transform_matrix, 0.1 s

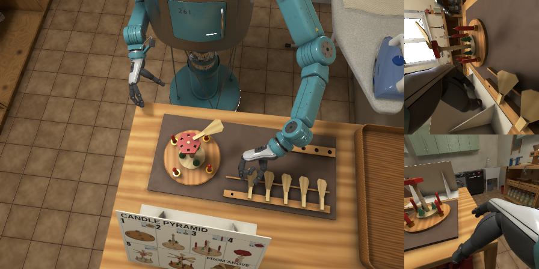R 367 -168 86, 46 59 -66, 81 -58 4, 96, tips 15 -12 123, 21 106 124, 4 106 125. L 679 204 112, 75 -11 -65, 17 98 3, 15, tips 15 -26 125, 16 -68 125, 7 -43 74. Base. Camera 852 85 1034, -33 -5 -94, -7 100 -3
right matrix: 0.361 0.810 0.462 0.367 0.553 -0.585 0.594 -0.168 0.751 0.041 -0.659 0.086; gripper: 0.096; thumb: 0.015 -0.012 0.123; index: 0.021 0.106 0.124; middle: 0.004 0.106 0.125
left matrix: -0.638 0.172 0.750 0.679 0.137 0.985 -0.110 0.204 -0.758 0.032 -0.652 0.112; gripper: 0.015; thumb: 0.015 -0.026 0.125; index: 0.016 -0.068 0.125; middle: 0.007 -0.043 0.074
base: 0.000 0.000 0.000

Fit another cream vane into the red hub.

left matrix: -0.639 0.103 0.762 0.693 0.098 0.994 -0.052 0.217 -0.763 0.041 -0.645 0.083; thumb: 0.015 -0.026 0.124; middle: 0.007 -0.043 0.073
